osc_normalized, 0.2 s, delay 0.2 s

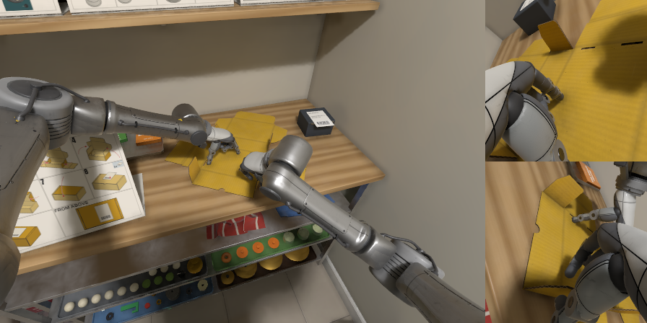R 589 3 56, 22 -13 -97, 54 84 1, 14, tips 16 29 122, 18 72 124, 7 47 81, -11 43 71. L 738 130 14, 2 -1 -100, -60 80 -2, 76, tips 8 14 131, 16 -110 135, 6 -47 80, -10 -43 72. Base. Head 5 44. Camera 132 7 587, 71 6 -70, 9 -100 0

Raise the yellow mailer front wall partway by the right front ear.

[0.000, 0.000, 0.000, 0.000, 0.000, 0.000, 0.94, 0.003, 0.020, 0.000, 0.006, -0.017, 0.001, 0.000, 0.000, 0.000, 0.000, 0.000, 0.000, 0.000, 0.000, 0.000, 0.000, 0.000, 0.000, -0.17, 0.000, 0.000, 0.000, 0.000, 0.000, -0.006, 0.000, 0.000, 0.000, 0.000, 0.000, 0.000, 0.000, 0.000, 0.000, 0.000, 0.000]
